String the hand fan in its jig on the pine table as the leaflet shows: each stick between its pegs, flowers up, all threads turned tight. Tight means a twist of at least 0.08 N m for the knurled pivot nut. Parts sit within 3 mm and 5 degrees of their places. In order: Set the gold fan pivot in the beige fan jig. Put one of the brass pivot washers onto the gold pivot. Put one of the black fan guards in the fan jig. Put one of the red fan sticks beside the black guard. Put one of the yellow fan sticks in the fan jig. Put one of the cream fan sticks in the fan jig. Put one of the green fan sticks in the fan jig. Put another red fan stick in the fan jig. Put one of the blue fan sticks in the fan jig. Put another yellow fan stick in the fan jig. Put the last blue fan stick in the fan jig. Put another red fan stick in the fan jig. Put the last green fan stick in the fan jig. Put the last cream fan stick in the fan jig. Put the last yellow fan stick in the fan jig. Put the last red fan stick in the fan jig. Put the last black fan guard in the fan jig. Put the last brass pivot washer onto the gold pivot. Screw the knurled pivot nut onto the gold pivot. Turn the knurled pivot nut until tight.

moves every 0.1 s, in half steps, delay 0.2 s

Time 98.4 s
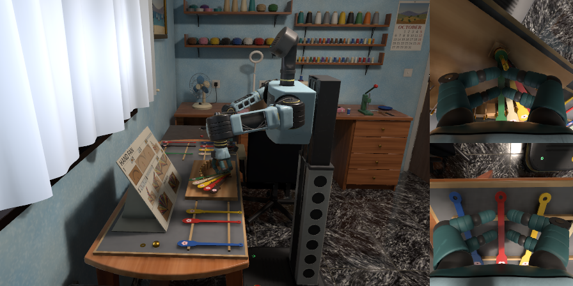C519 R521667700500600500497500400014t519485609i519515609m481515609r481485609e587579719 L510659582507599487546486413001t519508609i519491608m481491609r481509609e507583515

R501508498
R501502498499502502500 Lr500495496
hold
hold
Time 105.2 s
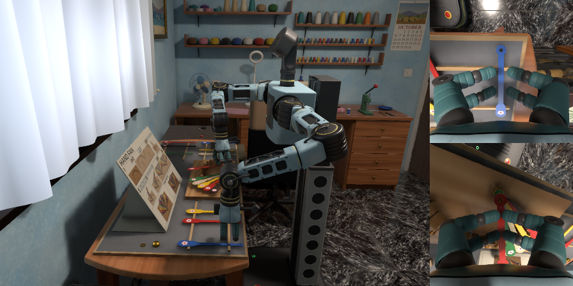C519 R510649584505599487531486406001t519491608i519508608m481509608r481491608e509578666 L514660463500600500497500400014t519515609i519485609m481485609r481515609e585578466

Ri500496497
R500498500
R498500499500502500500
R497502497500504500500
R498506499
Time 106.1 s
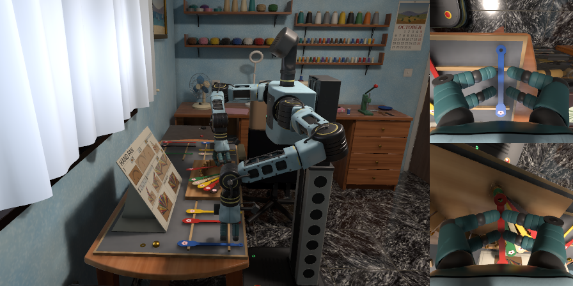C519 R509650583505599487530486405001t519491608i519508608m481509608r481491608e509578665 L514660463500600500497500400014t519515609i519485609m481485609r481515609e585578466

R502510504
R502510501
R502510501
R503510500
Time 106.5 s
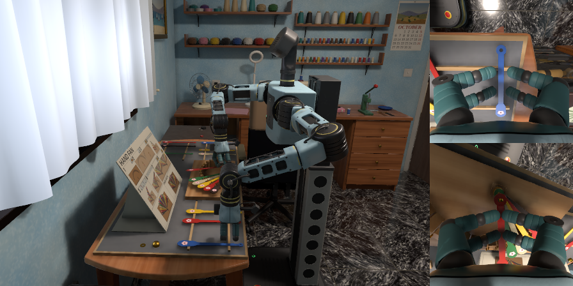C519 R509652584504599487530486406001t519491608i519508608m481509608r481491608e509579665 L514660463500600500497500400014t519515609i519485609m481485609r481515609e585578466

R502512501t500502498
R502512501
R502514501
R502514501
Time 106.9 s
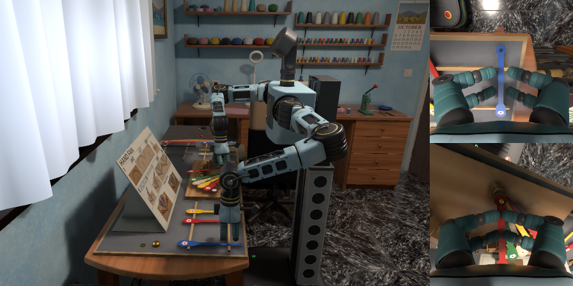C519 R509654584504599487530486406001t519491608i519508608m481509608r481491608e509580665 L514660463500600500497500400014t519515609i519485609m481485609r481515609e585578466

R502514501
R502512501
R503512503
R503514503
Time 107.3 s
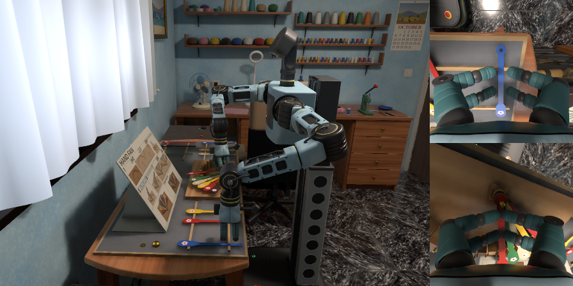C519 R509656584504599487530486406001t519491608i519508608m481509608r481491608e509581665 L514660463500600500497500400014t519515609i519485609m481485609r481515609e585578466

R502512501
R502508501
hold
hold
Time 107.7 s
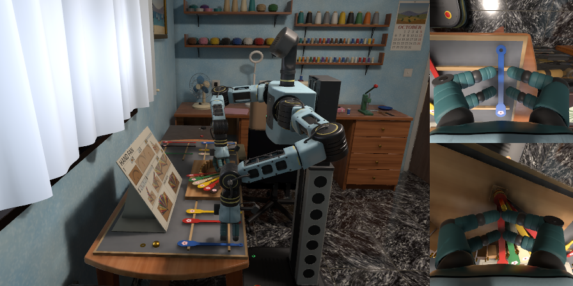C519 R509658584504599487530486406001t519491608i519508608m481509608r481491608e509582664 L514660463500600500497500400014t519515609i519485609m481485609r481515609e585578466

hold
L503510503e497506500
L503524503e493508499
L503536503
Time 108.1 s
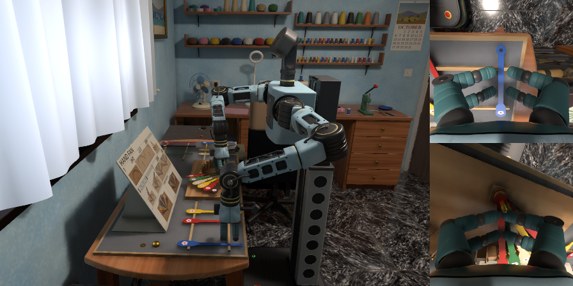C519 R509658584504599487530486406001t519491608i519508608m481509608r481491608e509582664 L514660463500600500497500400014t519515609i519485609m481485609r481515609e585578466

L503540503
L503534503
L503528503
hold
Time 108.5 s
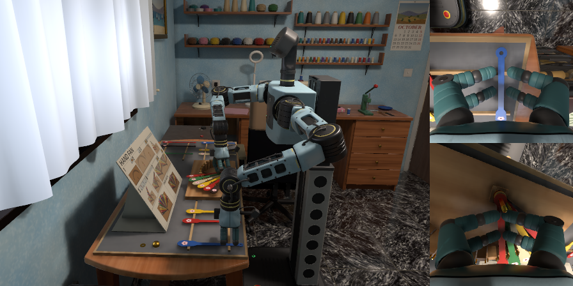C519 R509658584504599487530486406001t519491608i519508608m481509608r481491608e509582664 L514665463500600500497500400014t519515609i519485609m481485609r481515609e584579466

L502508501
hold
hold
hold
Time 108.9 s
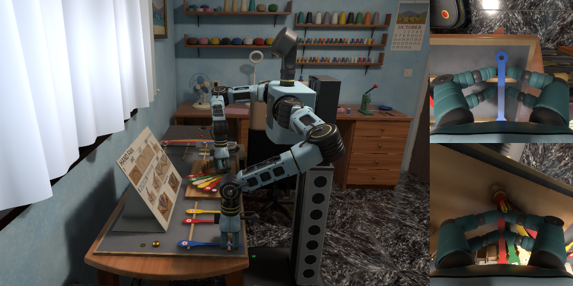C519 R509658584504599487530486406001t519491608i519508608m481509608r481491608e509582664 L514669463500600500497500400014t519515609i519485609m481485609r481515609e582579466

Rt500501499i500497498m500497498r500503498 Lt500495500i500505500m500505500r500495500
Rt500500499i500499499m500499499r500501499
Rt500499500i500501500m500501500r500499500 Lt500495500i500505500m500505500r500495500
Rt500497500i500504500m500503500r500497500 Lt500499500i500501500m500501500r500499500
Rt500496500i500505500m500505500r500495500 Lt500499499i500502498m500503498r500498498
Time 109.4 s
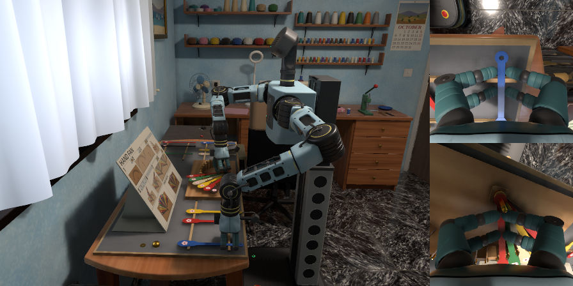C519 R509658584504599487530486406001t519491607i519508608m481509608r481491608e509582664 L514669463500600500497500400007t519511609i519489609m481488610r481512609e582579466

Rt500496501i500505501r500495501 Lt500497497i500505496m500505496r500495496
Rt500497501i500504501m500503501 Lt500496496i500507495m500507495r500494495
Lt500498498i500503498m500503497r500497498
Rt500499501m500501501r500499501 Lm500502499
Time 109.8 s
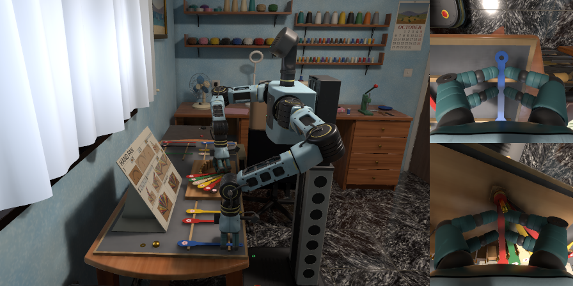C519 R509659584504599487530486406009t519487608i519512608m481513608r481487608e509582664 L514669463500600500497500400005t519511609i519489609m481489609r481511609e582579466

hold
Lt500498500i500503499m500503499r500497499
Lr500496499
Li500504498m500504498r500495498
Lt500498499
hold
R502496501 L502498501
R502478504 L501480508r500496498
R501456514 L501462521
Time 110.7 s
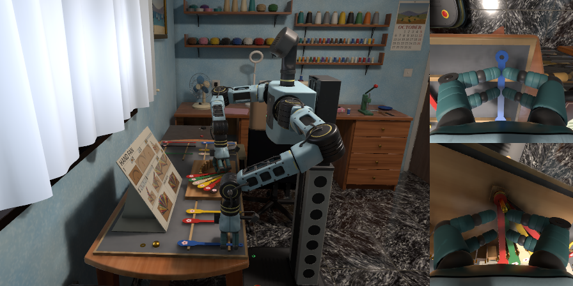C519 R509659584504599487530486406013t519485609i519515609m481515609r481485609e509582664 L514668463500600500497500400001t519509608i519491608m481491608r481509608e582579466

R505444545500502500500e508460545 L500448557499498502500m500504498
R510442580502504501500e518456576 L500448595497496500500r500496497
R513460614503506500500 L499456625497496500500i500503498
R515478633504510501500 L496466641496494499500m500503498
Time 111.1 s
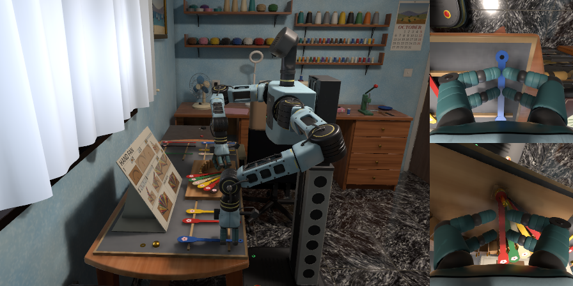C519 R509654585504599487530486406013t519485609i519515609m481515609r481485609e509580667 L514664466500600500497500400001t519509608i519492608m481491608r481509608e584578466

R516492642506512499500 L496474648496494499500
R518500646507514501500 L496480651496494499500t500498499
R517502648508514499500e586488616 L497482652496494499500
R518504649508514499500e600490612 L499482654497492500500
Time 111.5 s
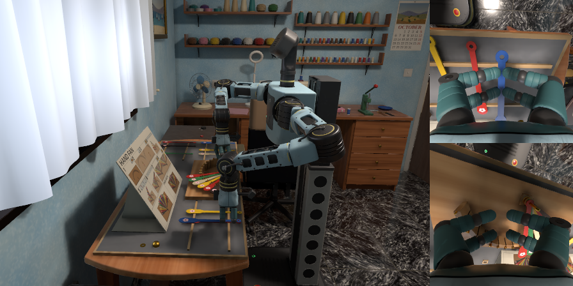C519 R511649604502599488525487404013t519485609i519515609m481515609r481485609e516575685 L513658486500600497500497400001t519509608i519492608m481491608r481509608e582578465

R518504649508514499500e614492608 L499480654497492500500
R518504649507514501500e628500599 L499480654497492500500
R518504649507516501500e637504588 L499480654496494499500e342488536
R517504648507516501500 L498482655496494499500
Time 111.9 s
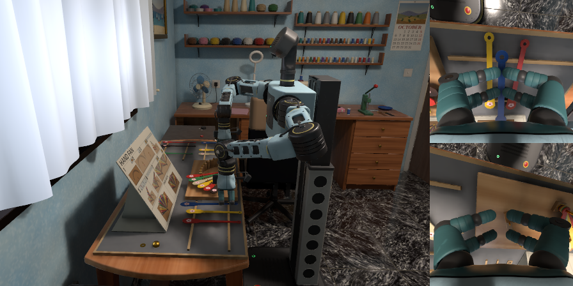C519 R513649627501600491518491402013t519485609i519515609m481515609r481485609e531574703 L512656510500600494504494400001t519509608i519492608m481491608r481509608e567577465

R518504649508516499500 L497482652496494499500
R518504649510514500500 L497482652497494500500
R518506649510514500500 L497480652497494500500e351492611
R518510646510514500500 L497480652497494500500e364494627
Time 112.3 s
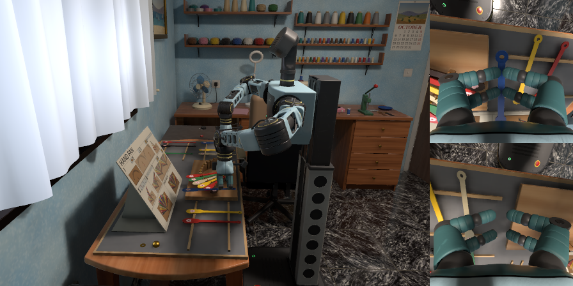C519 R516650653500600494509494401013t519485609i519515609m481515609r481485609e560575718 L511652537501600490508490401001t519509608i519492608m481491608r481509608e535575476

R516524636508514499500 L497480652497494500500e379496639
R514540619508514499500 L497482652496494499500e396498645
R512552584 L497484650497494497500
R508554550 L498490640498494499500
